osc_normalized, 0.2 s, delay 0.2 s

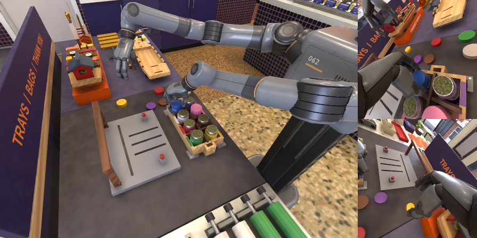R 653 -501 190, 1 1 -100, 72 70 1, 69, tips 17 4 124, 27 89 125, 6 89 124, -13 40 67. L 499 -330 84, 1 -1 -100, -68 73 -1, 43, tips 16 -14 123, 26 -74 125, 6 -73 124, -14 -44 56. Base. Camera 751 222 620, -30 -62 -73, -91 43 1

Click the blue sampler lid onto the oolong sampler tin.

[0.000, 0.000, 0.000, 0.000, 0.000, 0.000, -0.43, 0.000, 0.000, 0.000, 0.000, 0.000, 0.000, 0.000, 0.000, 0.000, 0.000, 0.000, 0.000, 0.000, 0.000, 0.000, 0.000, 0.000, 0.000, 0.38, 0.001, 0.041, 0.006, 0.000, -0.019, 0.005, 0.000, -0.029, 0.006, -0.001, 0.008, 0.013, 0.000, 0.000, 0.000]
